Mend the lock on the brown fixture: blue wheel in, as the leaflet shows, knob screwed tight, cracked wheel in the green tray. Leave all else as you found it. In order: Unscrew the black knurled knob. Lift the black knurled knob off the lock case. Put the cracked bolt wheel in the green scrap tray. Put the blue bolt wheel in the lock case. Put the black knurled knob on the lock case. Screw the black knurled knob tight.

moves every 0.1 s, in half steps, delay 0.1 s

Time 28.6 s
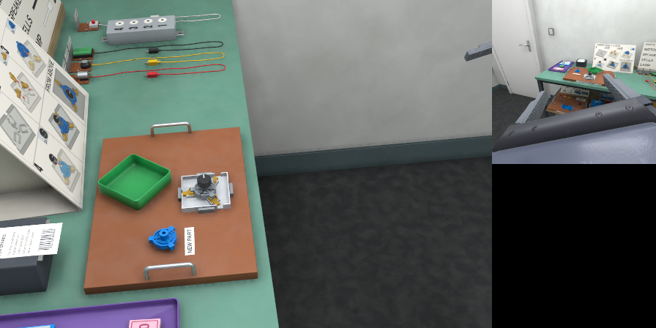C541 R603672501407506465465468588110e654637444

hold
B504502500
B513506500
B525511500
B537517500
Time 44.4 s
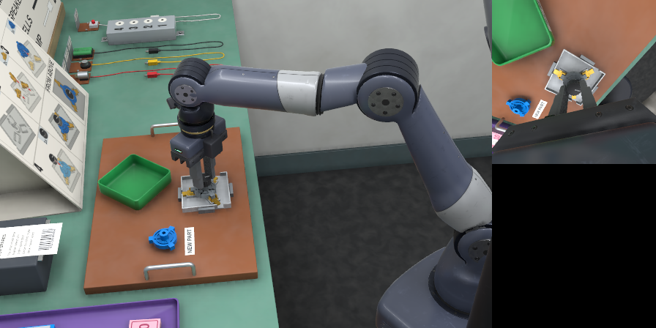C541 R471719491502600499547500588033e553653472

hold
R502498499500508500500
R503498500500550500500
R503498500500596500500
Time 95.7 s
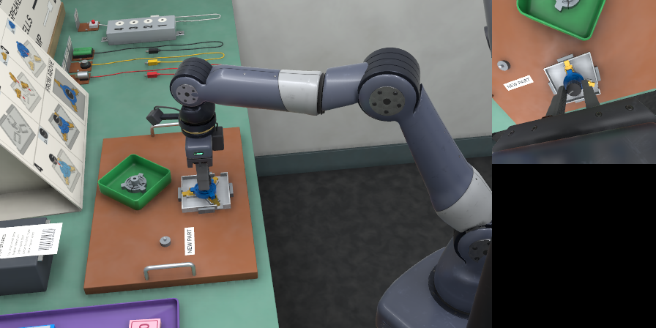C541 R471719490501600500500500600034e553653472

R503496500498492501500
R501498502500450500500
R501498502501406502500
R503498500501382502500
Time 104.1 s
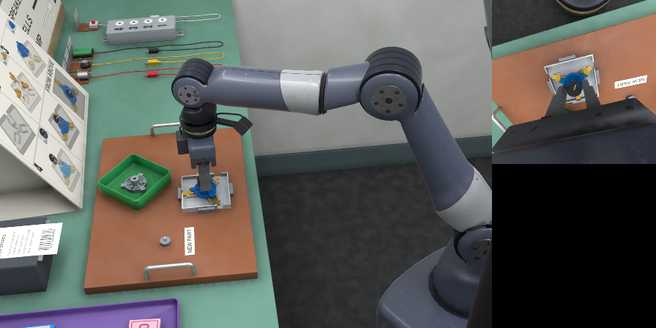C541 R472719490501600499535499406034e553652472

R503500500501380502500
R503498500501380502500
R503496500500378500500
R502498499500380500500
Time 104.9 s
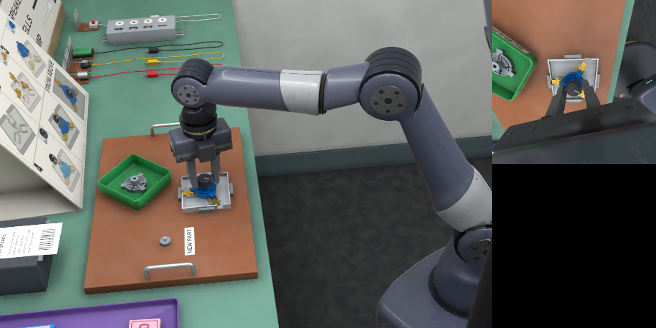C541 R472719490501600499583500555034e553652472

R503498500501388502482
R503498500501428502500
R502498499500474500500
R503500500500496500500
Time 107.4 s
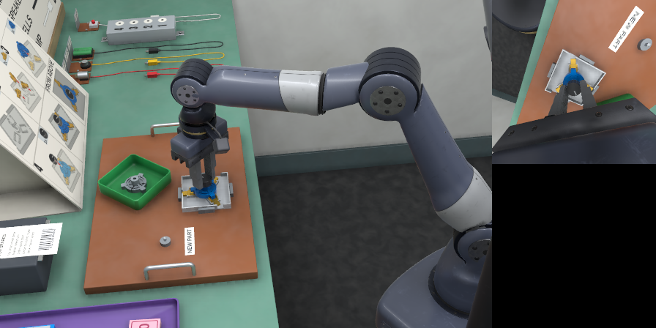C541 R471719491501600500420501440026e553652472

R503500497498620501500
R503500497497622500500
R503500497497622500500
R503500497498620501500
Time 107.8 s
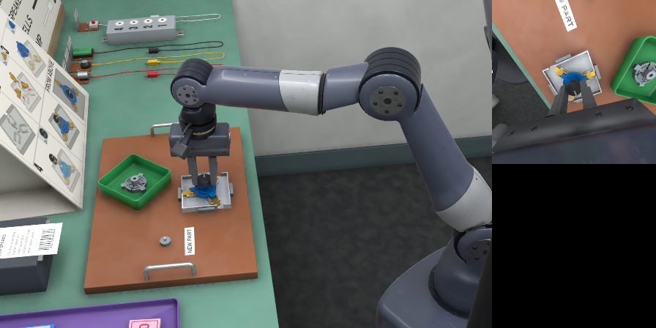C541 R471719491501600499403501524026e553652472

R502500499500620500500
R502500499500620500500
R502500499498622501500
R502500499500612503510
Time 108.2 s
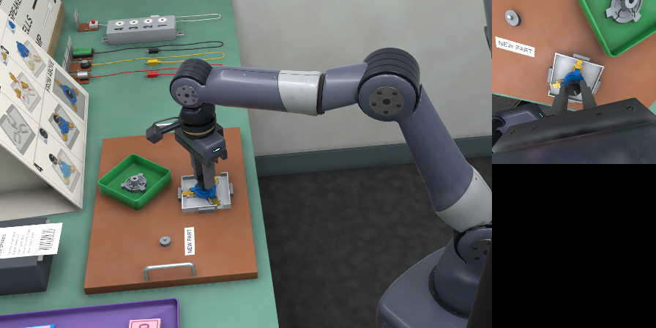C541 R472719491501600499458501591026e553652472

R502500499500572500508
hold
hold
R501498502501492502500
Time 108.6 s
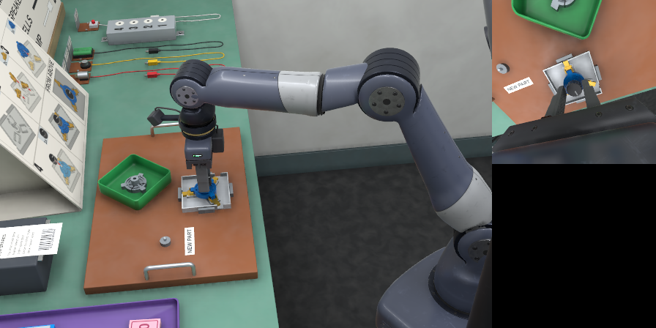C541 R471720490501600499500501600034e553653472

R501498502501450502500
R503498500500406500500
R503498500500384500500
R503498500500380500500
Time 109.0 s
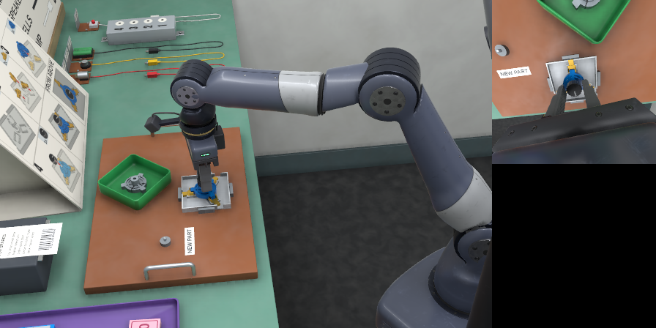C541 R472720490501600500455501590034e553652472

R503498500500378500500
R503498500500378500500
R500498500500380500500
R500498500500380500500
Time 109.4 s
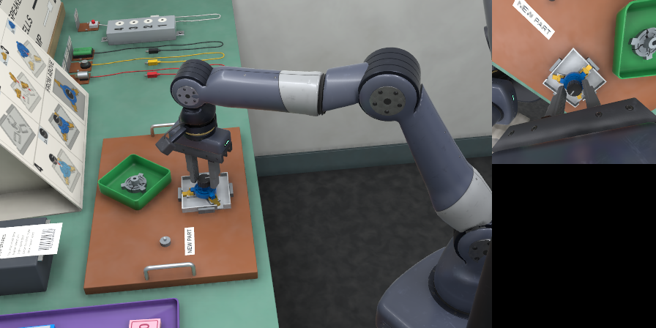C541 R472720490501600500402501521034e553652472

R503500500500378500500
R503498500500380500500
R503498500500380500500
R503498500500378500500
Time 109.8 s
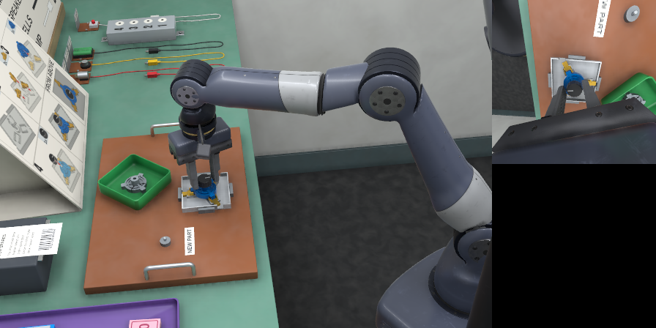C541 R471720490501600499423500437034e553652472

R503498500500378500500
R501498502501380502500
R500500500501380502500
R502498499500380500500
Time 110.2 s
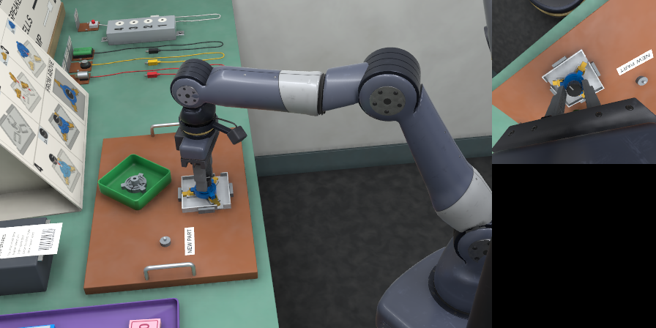C541 R471720491501600500491500400034e553652472

R503498500500378500500
R503498500500380500500
R503498500500380500500
R502500499501380502500
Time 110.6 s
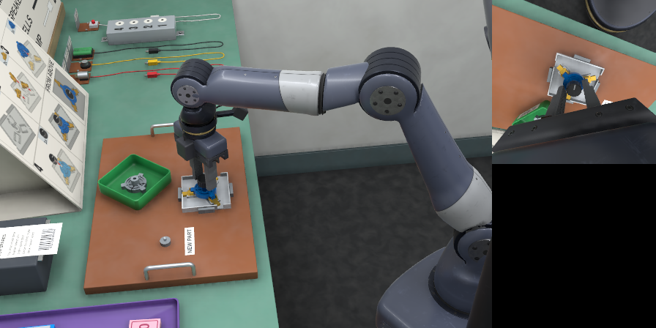C541 R472720490501600499579499439034e553652472

R503500500501380502500
R503498500501380502500
R501498502500378500500
R501498502500380500500
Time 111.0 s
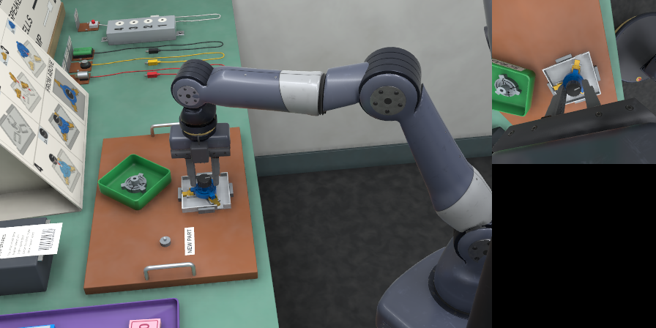C541 R472720490501600499599500513034e553652472

R503498500501380502500
R503498500501388502482
R502498499500430500500
R502500499500474500500
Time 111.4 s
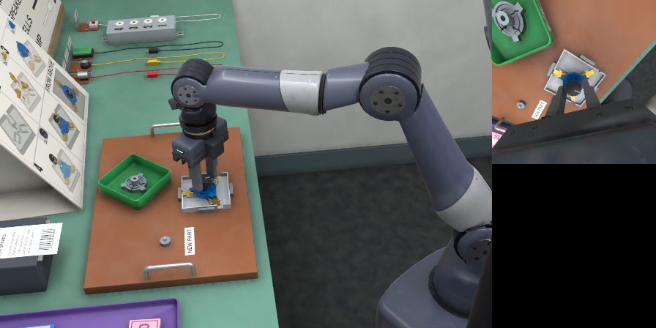C541 R472720491501600499547500588028e553652472

hold
hold
hold
R503498500500546500500
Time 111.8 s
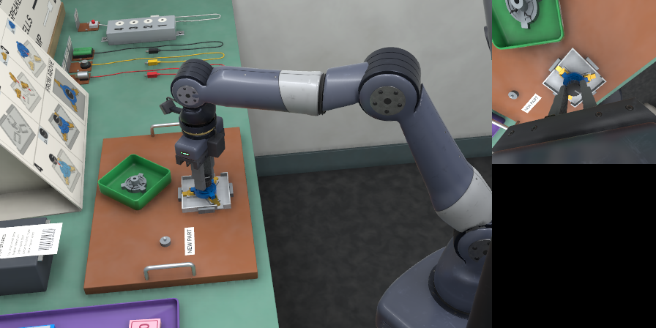C541 R472720490501600499543500590026e553652472

R501498502500592500500
R501498502500610500500
R503500500500608500500
R503500500500608500500
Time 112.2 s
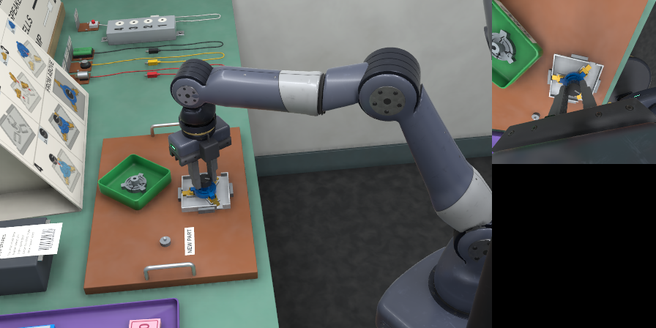C541 R471720490501600499592500538026e553652472

R503500500499608498500
R503500500499610498500
R503500500500610500500
R503500500500610500500
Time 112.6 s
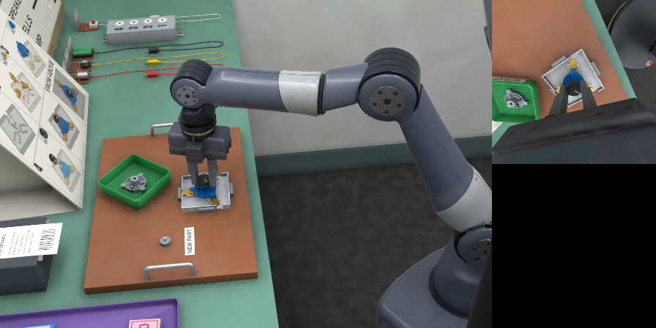C541 R471720490501600500591499459026e553652472

R503500500497610500500
R503500500497610500500
R503500500498608501500
R503500500500610500500
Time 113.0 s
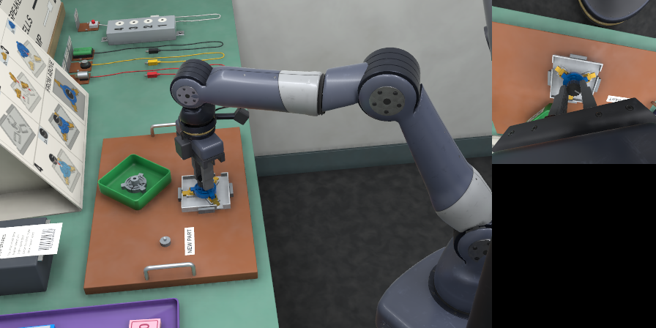C541 R471720491500600500532500405026e553652472

R504500499497608500500
R504500499497610500500
R503500500498610501500
R503500500497610500500
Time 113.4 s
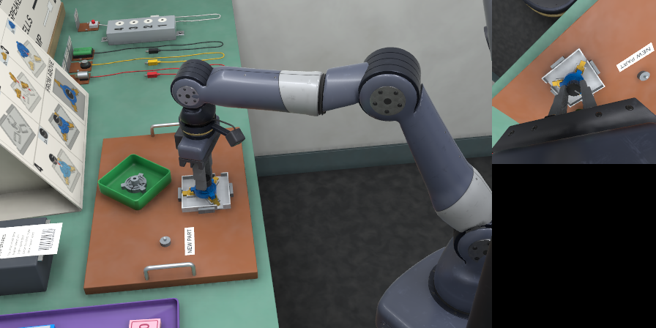C541 R471720491500600500463500407026e553652472

R503500500497610500500
R503500500497610500500
R503500500498610501500
R503500500498608501500
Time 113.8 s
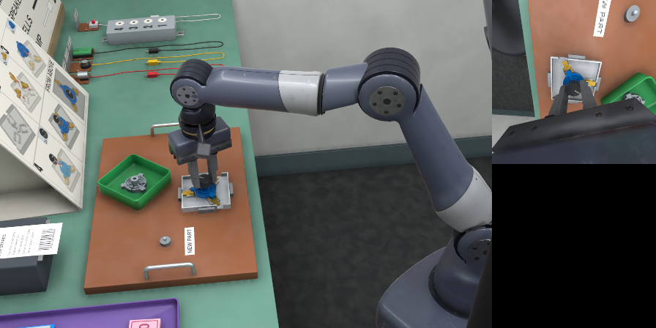C541 R471720491501600499407501463026e553652472

R502500499498606501500
R502500499500586500500
R502500499500564500500
R502500499498556501500
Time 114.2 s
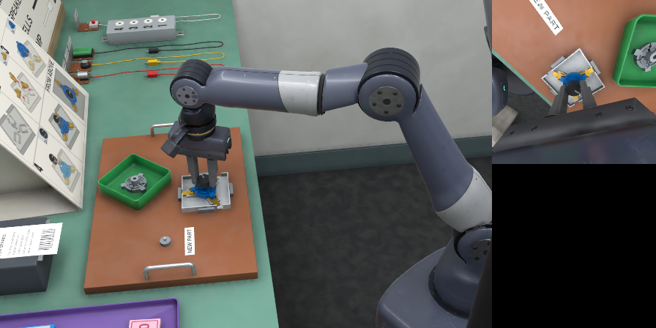C541 R471720491501600499407502536026e553653472

R502500499498554501500
R502500499498554501500
R502500499501550502500
R503500500501532502500
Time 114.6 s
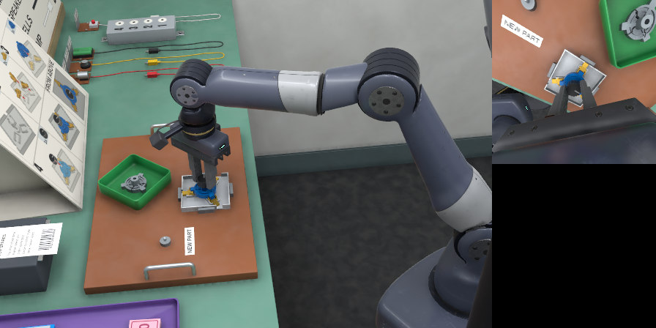C541 R471720490501600499427501568026e553653472

hold
hold
R503498500500500500500
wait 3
R503498500500500500510
hold
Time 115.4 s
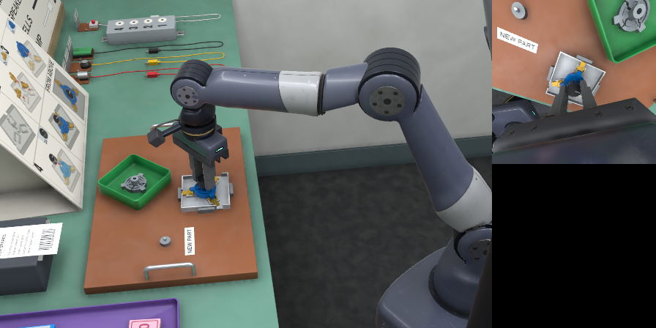C541 R471720490501600500430501572026e553652472

hold
hold
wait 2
R503492500500500500509
R503482500
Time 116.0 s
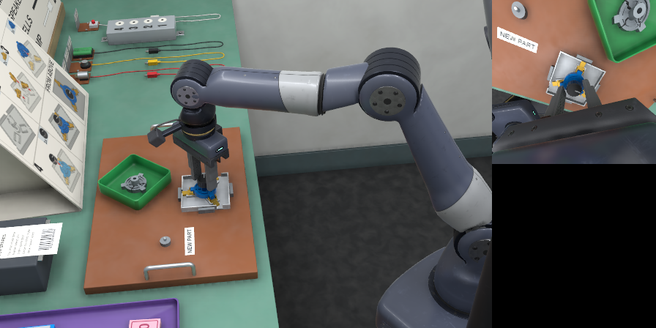C541 R471720491501600500431501572036e553652472

R503470500500502500500
R504462499497502503515
R511454501489504512500
R523444502481506524500
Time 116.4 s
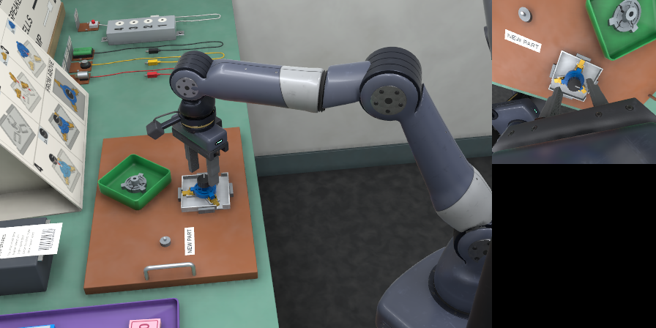C541 R472713490499600498431501573058e556650472

R543438500473510536500
R562434499468512543500
R578438499465514546500
R584448499464514544500
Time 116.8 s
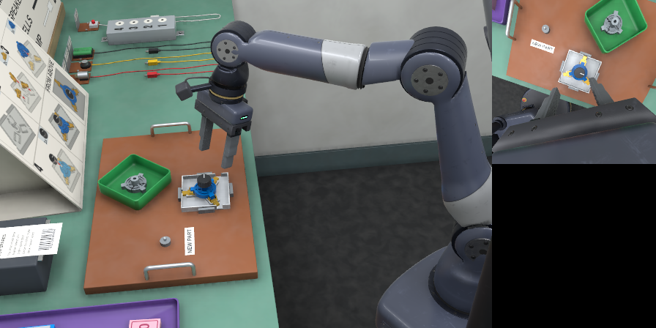C541 R482700490471593479437498578060e581640470

R585458504466512543500
R582466506467512541500
R569476507472510535500
R556484507478508527500
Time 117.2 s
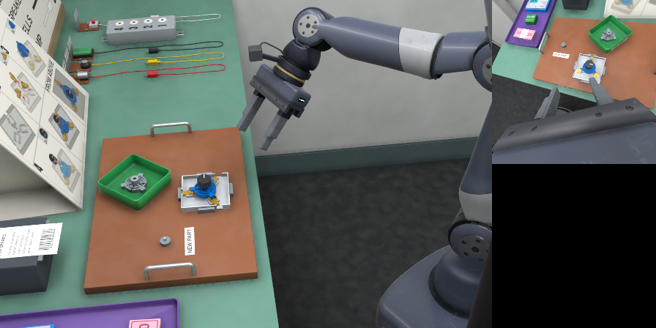C541 R499692491441571463446499584060e602637462

R539492506486504517500
R525496505491502511500
R511498504497502505500
hold
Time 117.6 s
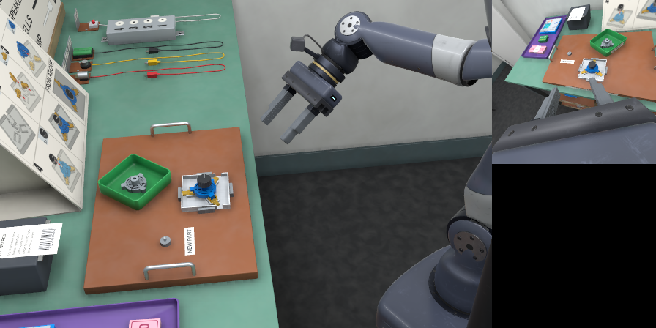C541 R507690492431559458449501586060e606637458

R500498500500500500500
R500500500
hold
hold
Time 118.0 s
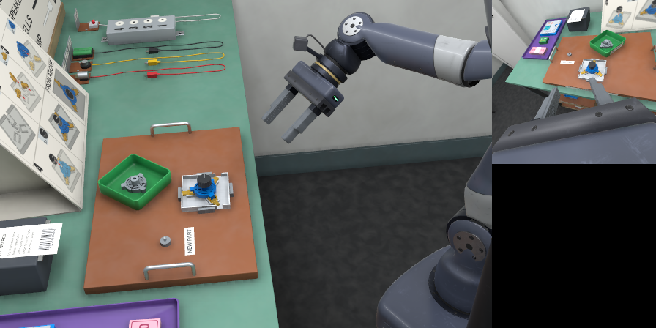C541 R506690492431559459449500586060e606637458

hold
hold
hold
hold
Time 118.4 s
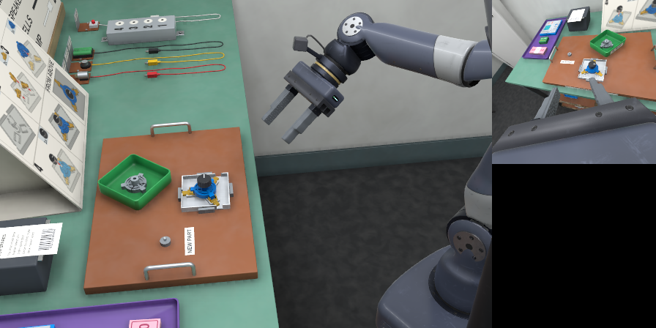C541 R506690492431559459449501586060e606637458

done
